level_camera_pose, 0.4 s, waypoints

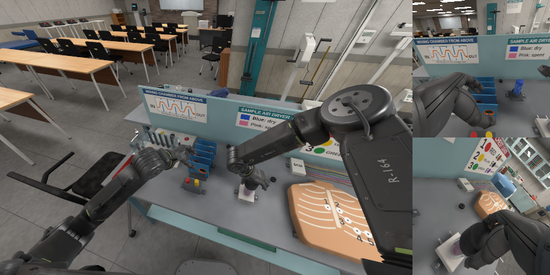R 199 556 285, 0 100 0, 100 0 -3, 68, tips 12 -1 105, 18 79 105, 4 80 105, -10 80 102, -23 80 90. L -52 455 330, 60 80 6, 10 0 -99, 55, tips 13 -6 105, 20 -73 105, 5 -74 105, -8 -34 56, -18 -33 50. Base. Camera 692, 0 71 71, 100 0 0
R550639321500600500600500497068t500500500i500500500m500500500r500500500l500500500 L487614333560580506510500401055t500500500i500500500m500500500r500500500l500500500 B500500500

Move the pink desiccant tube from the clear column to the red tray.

R549639322500600500545500411068i500501500 L487614333560580506510500400056m500500501r500499500l500501500 B500501500
